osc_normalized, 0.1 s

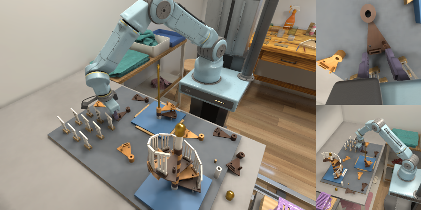R 571 -231 37, -11 4 -99, 32 95 0, 35. Base. Camera 939 286 566, -63 -45 -64, -57 82 -1

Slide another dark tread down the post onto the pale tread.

[0.001, 0.003, -0.009, 0.000, 0.000, 0.000, 0.03, 0.000, 0.000, 0.000]
